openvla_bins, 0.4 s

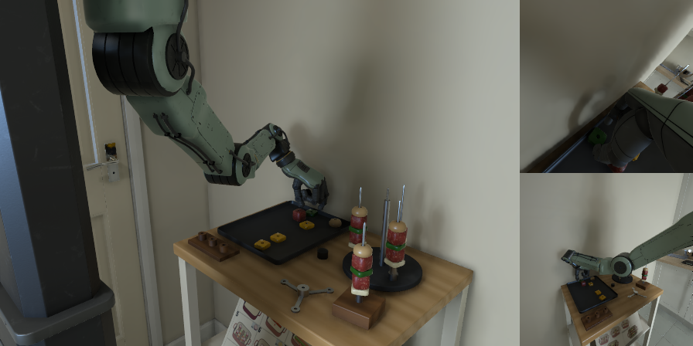R 166 101 1395, 9 89 44, 89 13 -43, 27, tips 20 24 149, 20 89 150, 8 53 89, -14 48 80. Base. Camera 584, -1 -95 -32

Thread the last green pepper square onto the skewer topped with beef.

128 145 134 128 126 129 61 128 128 128 128 128 128 128 128 128 128 128 128 128 128 128
